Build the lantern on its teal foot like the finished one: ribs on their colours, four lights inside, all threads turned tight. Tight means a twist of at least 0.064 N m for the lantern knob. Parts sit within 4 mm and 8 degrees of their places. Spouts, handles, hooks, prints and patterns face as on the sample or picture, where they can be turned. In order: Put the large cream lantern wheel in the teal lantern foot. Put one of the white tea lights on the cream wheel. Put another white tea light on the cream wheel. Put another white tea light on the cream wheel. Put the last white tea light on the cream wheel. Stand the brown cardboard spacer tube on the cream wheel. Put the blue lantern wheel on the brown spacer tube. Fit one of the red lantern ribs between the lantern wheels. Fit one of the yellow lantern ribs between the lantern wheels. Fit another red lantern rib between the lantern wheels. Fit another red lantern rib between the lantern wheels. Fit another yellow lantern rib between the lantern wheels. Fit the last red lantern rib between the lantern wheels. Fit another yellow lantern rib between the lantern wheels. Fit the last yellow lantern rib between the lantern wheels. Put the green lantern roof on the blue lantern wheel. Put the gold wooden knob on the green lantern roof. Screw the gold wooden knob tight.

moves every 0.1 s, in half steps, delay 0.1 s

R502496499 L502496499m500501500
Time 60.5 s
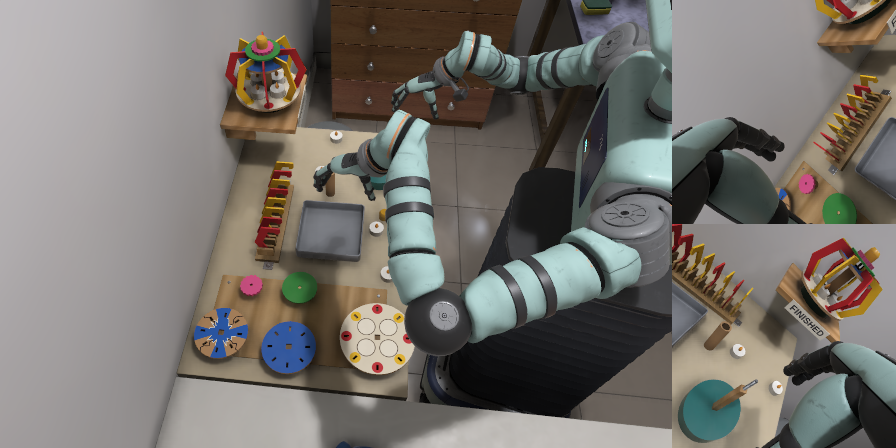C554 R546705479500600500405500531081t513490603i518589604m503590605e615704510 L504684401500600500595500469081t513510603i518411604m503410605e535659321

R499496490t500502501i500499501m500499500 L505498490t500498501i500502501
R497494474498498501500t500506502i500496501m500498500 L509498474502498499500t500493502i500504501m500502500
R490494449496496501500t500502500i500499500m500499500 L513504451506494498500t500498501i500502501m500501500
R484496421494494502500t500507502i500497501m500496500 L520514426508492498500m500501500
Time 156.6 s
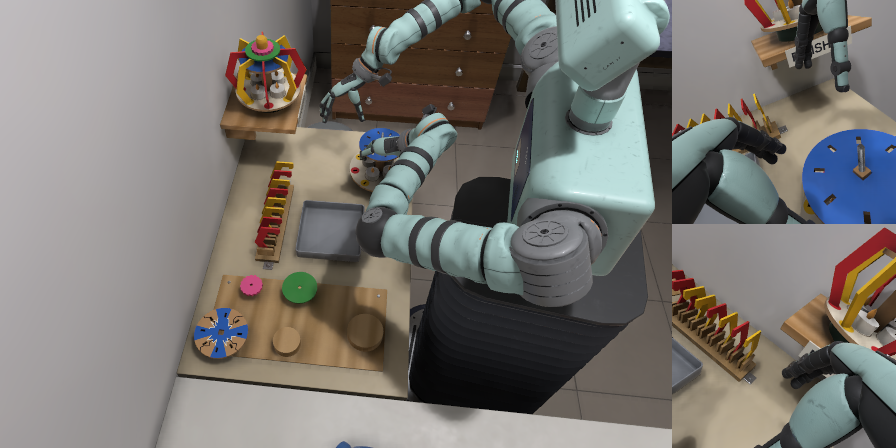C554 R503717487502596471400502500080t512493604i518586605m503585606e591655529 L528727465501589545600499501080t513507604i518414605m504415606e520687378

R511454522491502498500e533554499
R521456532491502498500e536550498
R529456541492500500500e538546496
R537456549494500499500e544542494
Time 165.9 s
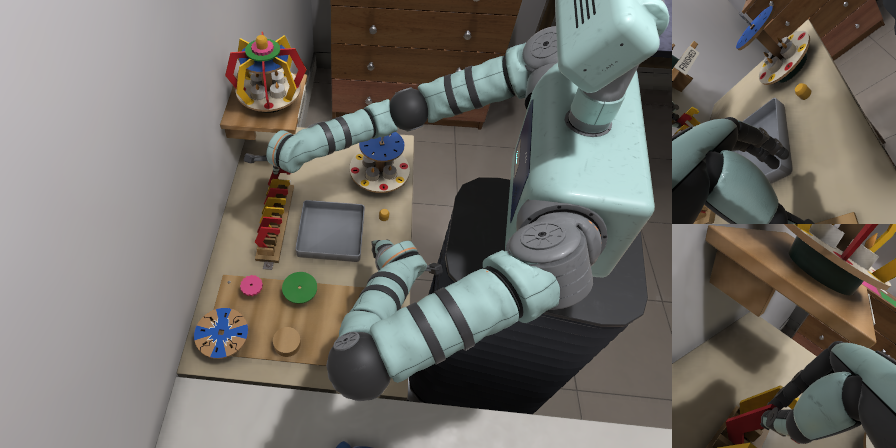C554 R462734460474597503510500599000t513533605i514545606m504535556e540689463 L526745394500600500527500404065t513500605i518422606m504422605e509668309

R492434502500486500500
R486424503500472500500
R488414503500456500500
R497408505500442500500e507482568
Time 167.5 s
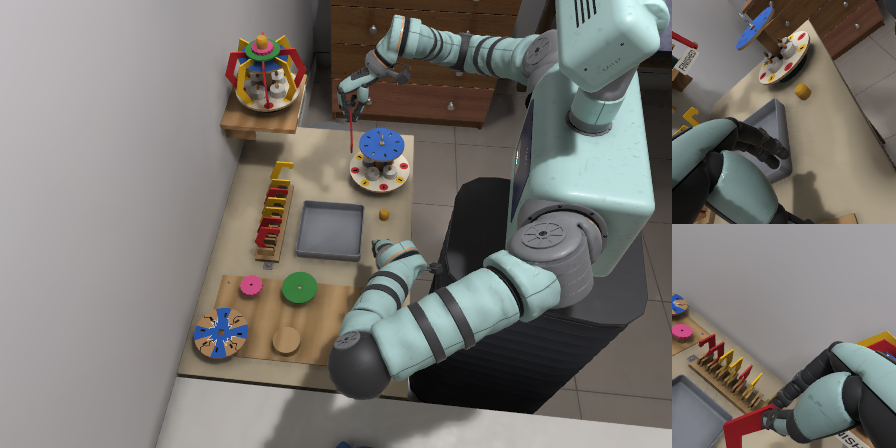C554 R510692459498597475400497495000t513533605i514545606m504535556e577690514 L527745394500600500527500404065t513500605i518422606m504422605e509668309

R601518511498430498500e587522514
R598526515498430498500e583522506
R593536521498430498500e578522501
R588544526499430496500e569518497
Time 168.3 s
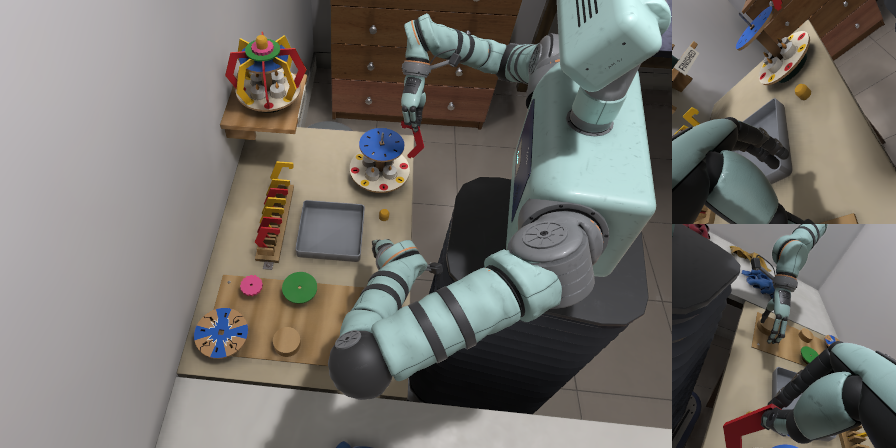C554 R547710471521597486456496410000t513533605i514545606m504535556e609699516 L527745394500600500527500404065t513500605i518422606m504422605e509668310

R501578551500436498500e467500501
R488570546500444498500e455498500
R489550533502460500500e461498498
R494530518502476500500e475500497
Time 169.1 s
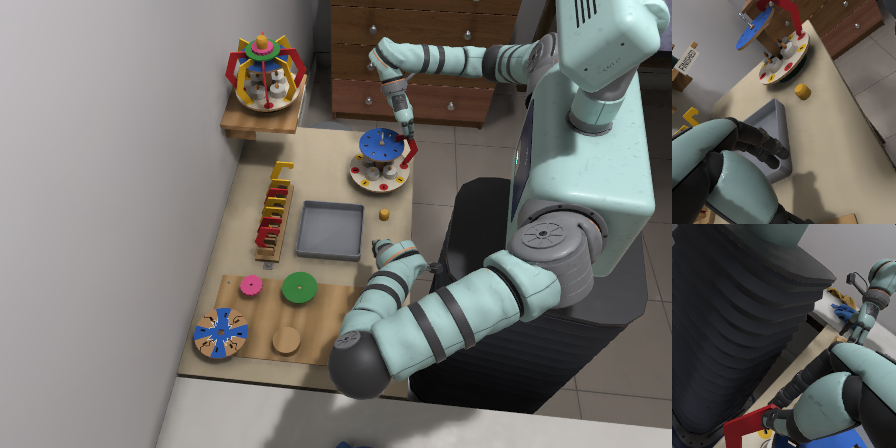C554 R546730484526596498507496400000t513533605i514545606m504535556e601699515 L527745394500600500527500404065t513500605i518422606m504422605e509668309

hold
hold
R502498498
R501498496
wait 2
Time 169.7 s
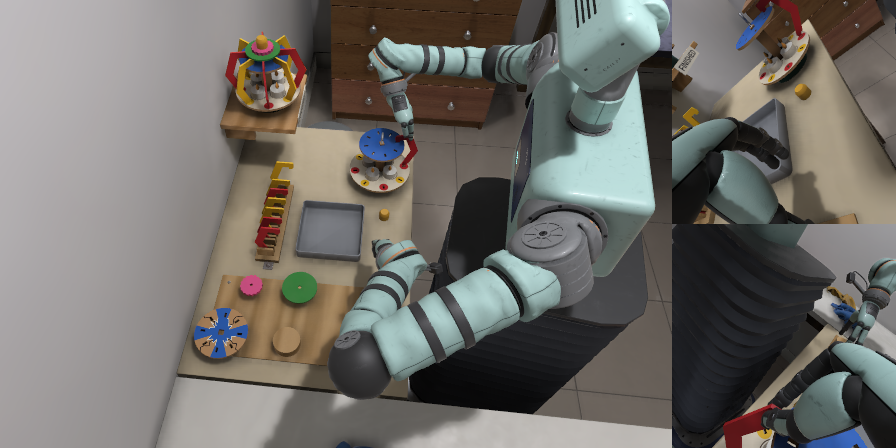C554 R546730483526596498506496400000t513533605i514545606m504535556e601699515 L527745394500600500527500404065t513500605i518422606m504422605e509668310

hold
R500498502498500500500
R500498502496498499500
R500498502493498497500
R499498504494500499500
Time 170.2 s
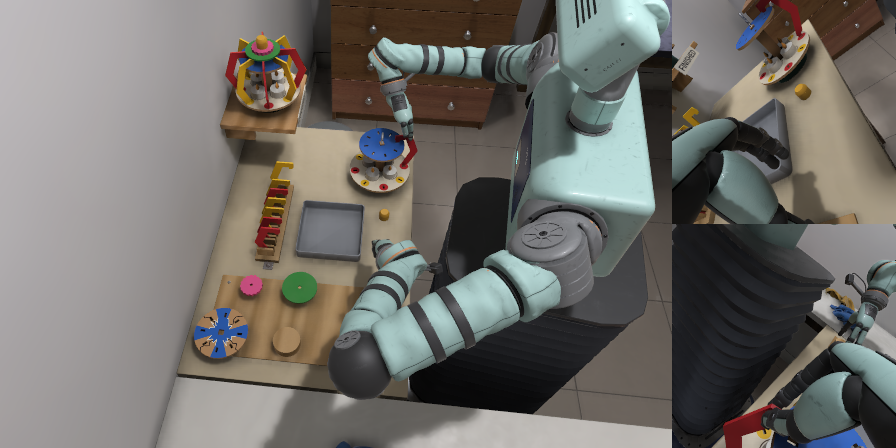C554 R546730484527596496507494400000t513533605i514545606m504535556e601699515 L527745394500600500527500404065t513500605i518422606m504422605e509668310

hold
hold
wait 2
R503498497
R503500497
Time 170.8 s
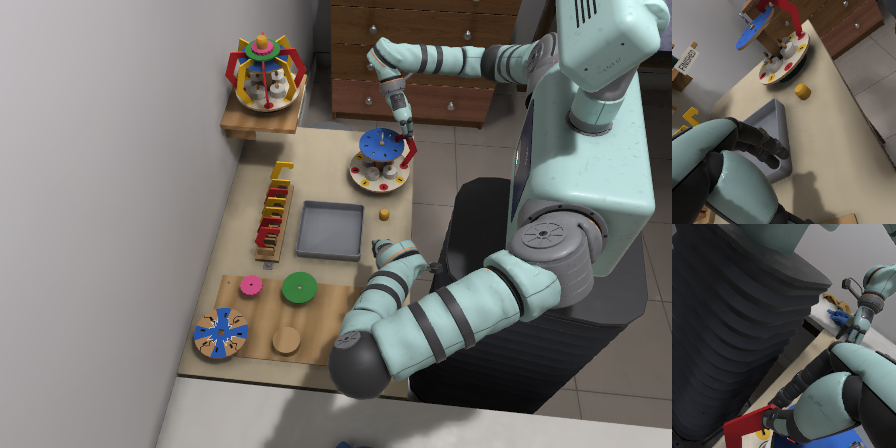C554 R546730484527596493507491401000t513533605i514545606m504535556e601699515 L527745394500600500527500404065t513500605i518422606m504422605e509668310

R502502498
R502504500
R502506500
R502506498
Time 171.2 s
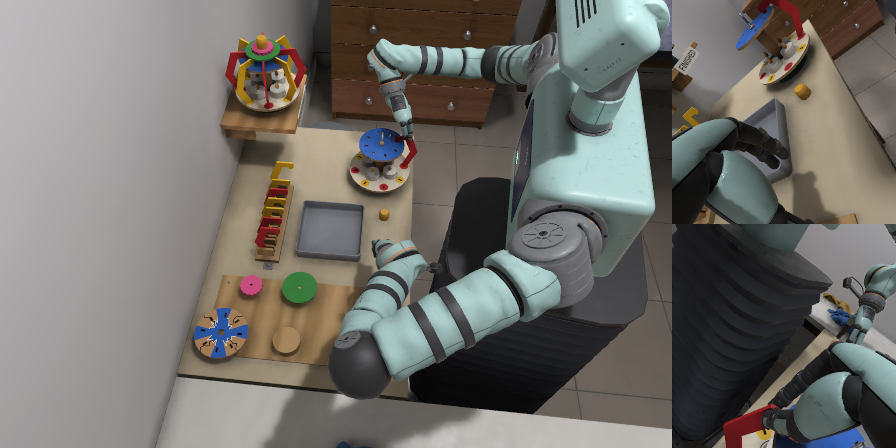C554 R546731484527596493507491401000t513533605i514545606m504535556e601699515 L527745394500600500527500404065t513500605i518422606m504422605e509668310

R503506497
hold
R502500500
hold
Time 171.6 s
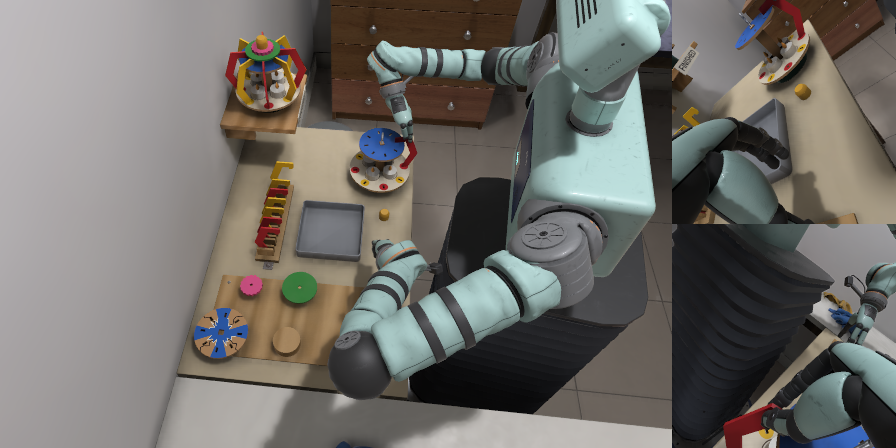C554 R546732484527596493507491401000t513533605i514545606m504535556e601700514 L527745394500600500527500404065t513500605i518422606m504422605e509668310

hold
Rt501505498i501495498m500499499
R502498500t500502500i500498500m500500499
Rt500499500i500501500m500501500
R502496498t500499500i500501500m500500501
Rt500498500i500502500
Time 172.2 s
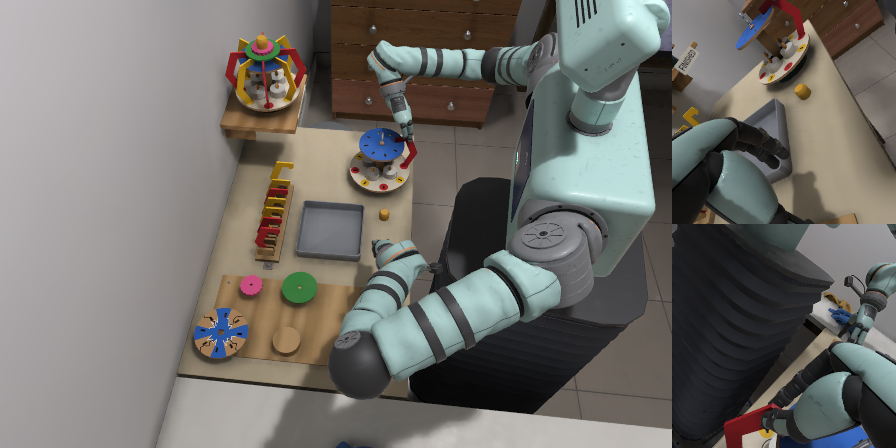C554 R546732484527596493507491401000t512532605i514546606m504535555e601700515 L527745394500600500527500404065t513500605i518422606m504422605e509668310

Rt500498500i499503500
R502492500t500494500i499507500m500500501
R502484498m501501503
R499474496500504500500t500497500
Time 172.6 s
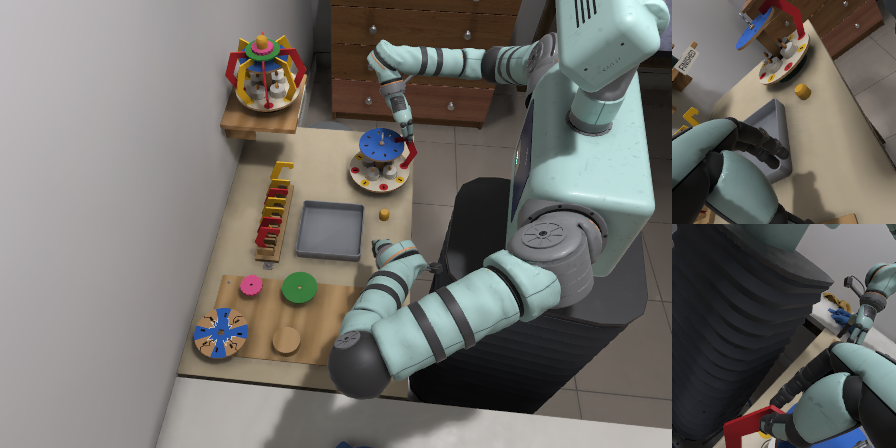C554 R546731484527596494507491401002t512528605i513550606m504535557e601700515 L527745394500600500527500404065t513500605i518422606m504422605e509668310

R493466495500510500500i500502500
R480462492500528500500m500500502
R466462485500546500500m500500502
R454466477502558500500m500500502
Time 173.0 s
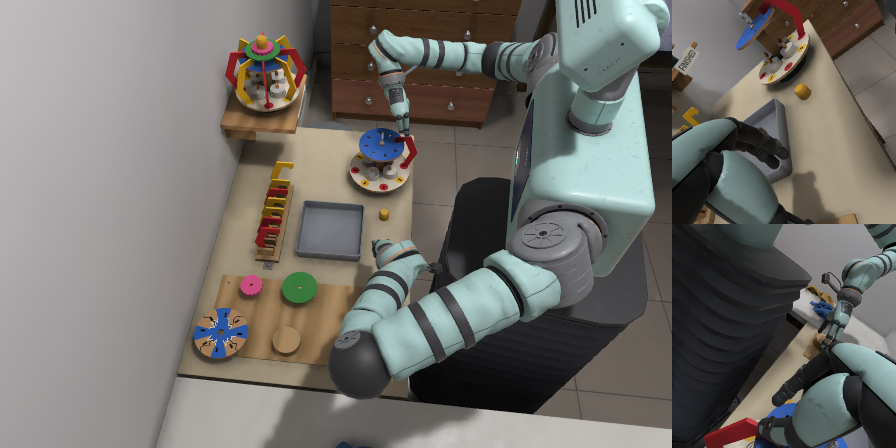C554 R542724483526596490491492401006t512526605i513553606m505535560e601697516 L527745394500600500527500404065t513500605i518422606m504422605e509668310

R445472473502568500500
R440478470502572500500m500501501e496534470
R440484468502572500500m500501501e492538465
R438488469500572500500e491536467
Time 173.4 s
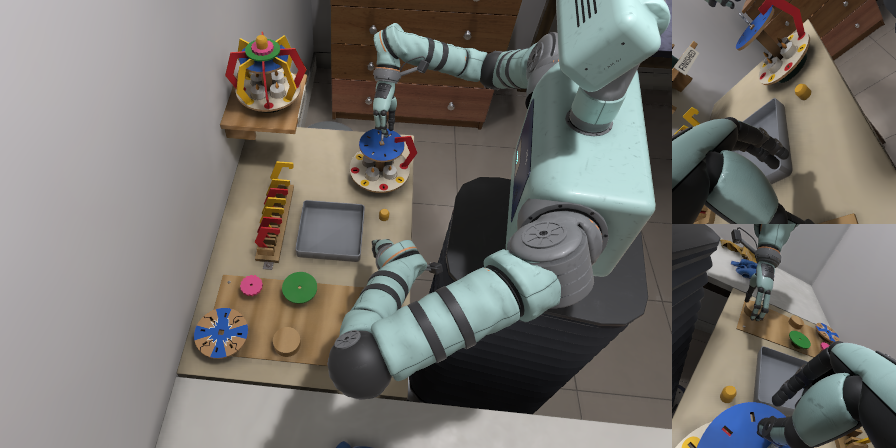C554 R529719477519596480444494417006t512526605i513553606m505536561e600702513 L527745394500600500527500404065t513500605i518422606m504422605e509668310

R438490471500572502500e486534466
R438492471502572502500e482530465
R438494469502572500500e473528463
R436496469502572500500e464528459
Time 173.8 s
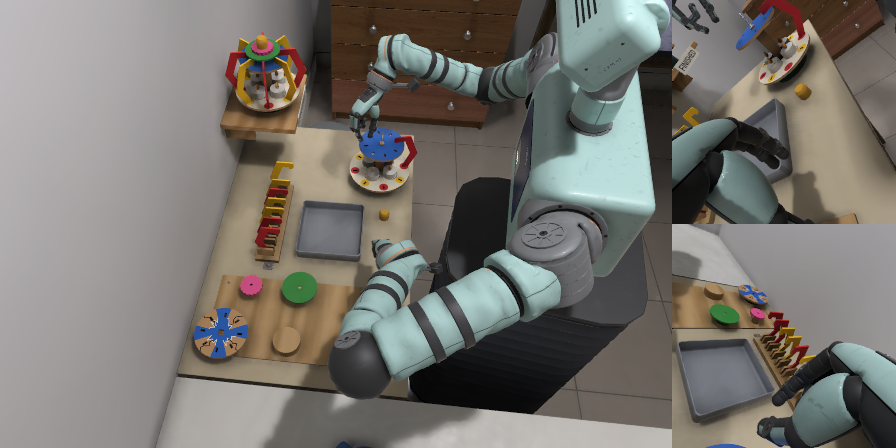C554 R515717470507596474409495458006t512526605i513553606m505536562e597709506 L526745394500600500527500404065t513500605i518422606m504422605e509668310

R436498471502572500500e455526453
R436500471502572500500e449524446
R436504471500572500500e443522437
R435506475500572500500e437518426
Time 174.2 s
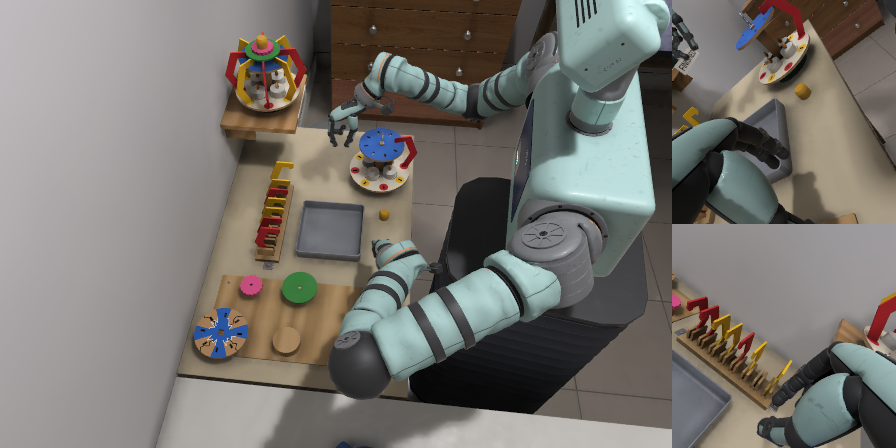C554 R500718464493596474401496511006t512526605i513553606m505536562e587714496 L526745394500600500527500404065t513500605i518422606m504422605e509668310

R434506478502572500500
R434510480502574498500
R435514484502574498500e428490426
R434516488502572498500e426470453
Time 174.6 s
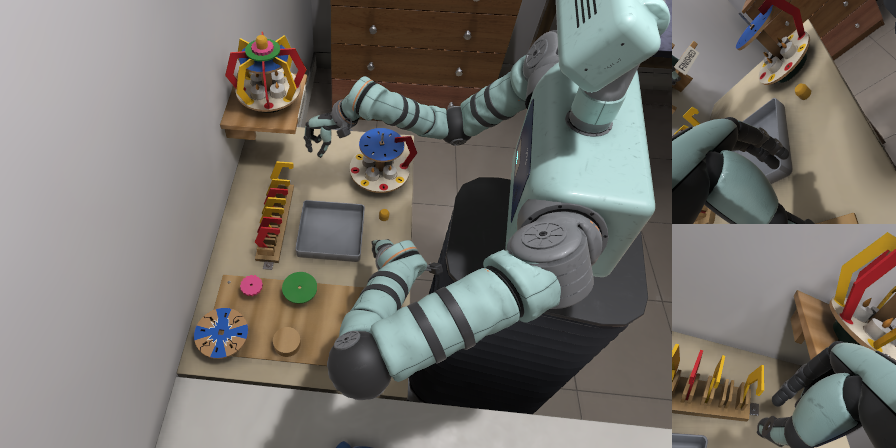C554 R485720460482596480421499562006t512526605i513553606m505536562e573717479 L526745394500600500527500404065t513500605i518422606m504422605e509668310

R436520496502572500500e425456467
R438524507500572500500e428454461
R444528516500572500500e433454447
R452532525500570500500e439450444
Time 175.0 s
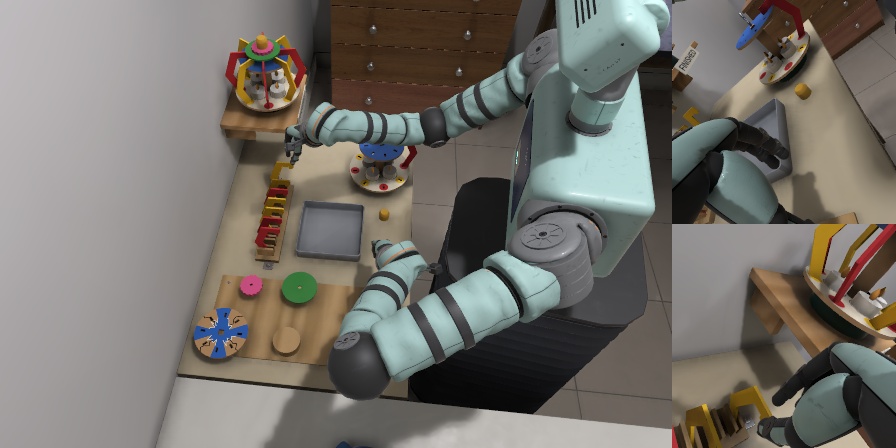C554 R471725460476597489459500591006t512526605i513553606m505536562e557709469 L526745394500600500527500404065t513500605i518422606m504422605e509668310

R463530529502564500500e442444451
R479524525502548500500
R490514521500532500500
R499506513
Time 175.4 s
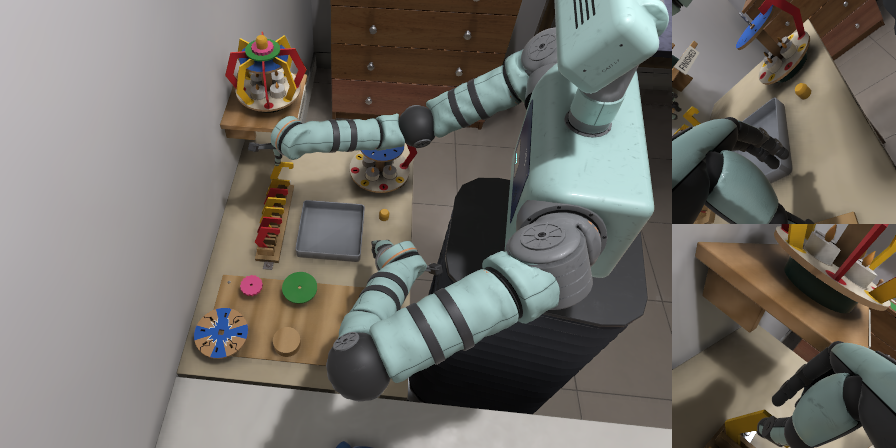C554 R462732466474597501506500600006t512526605i513553606m505536562e546698459 L526745394500600500527500404065t513500605i518422606m504422605e509668309

R503500505500504500500
hold
hold
hold
hold
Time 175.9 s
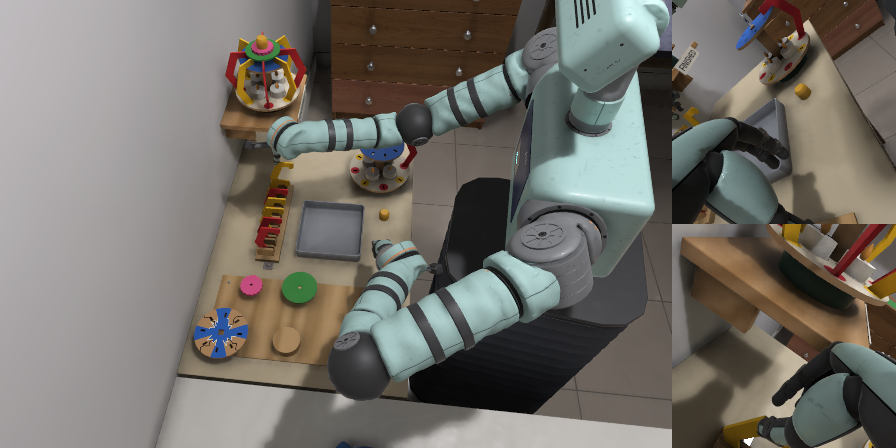C554 R462733467474597502510500599006t512526605i513553606m505536562e544696458 L526745394500600500527500404065t513500605i518422606m504422605e509668309

hold
R505498503
hold
R502496502
hold
